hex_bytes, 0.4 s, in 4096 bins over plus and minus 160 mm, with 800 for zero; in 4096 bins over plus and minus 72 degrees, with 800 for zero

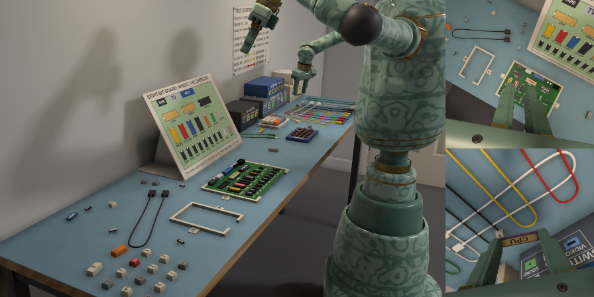R 384 479 2142, -8 98 19, -82 5 -58, 49. L 65 156 1239, -43 90 -2, 20 12 97, 14. Base. Camera 574, 0 34 94, 100 0 0

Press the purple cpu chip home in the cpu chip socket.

B25C4A68B7F6833739A46800800800800800800DEA800800800
